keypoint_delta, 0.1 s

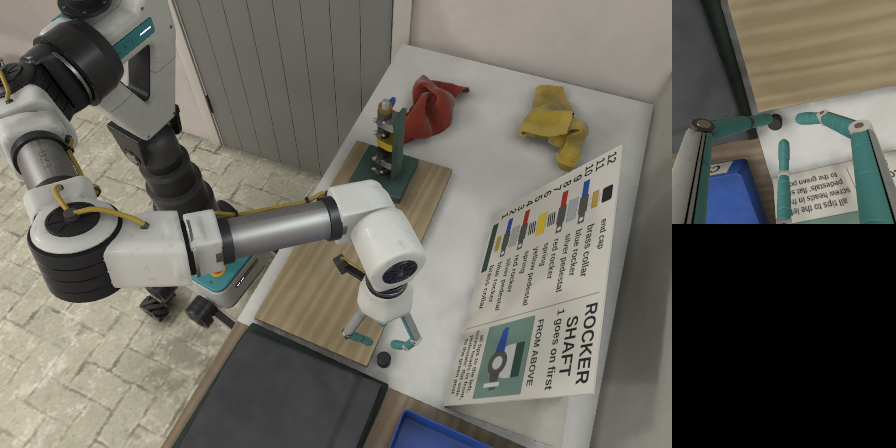R 36 864 344, -1 100 0, 92 0 39, 35, tips 0 -24 200, 21 12 200, -21 12 200. Camera 937, -4 83 56, 100 5 0

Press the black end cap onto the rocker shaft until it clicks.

R503529480497499496504499502t500500500i500500500m500500500
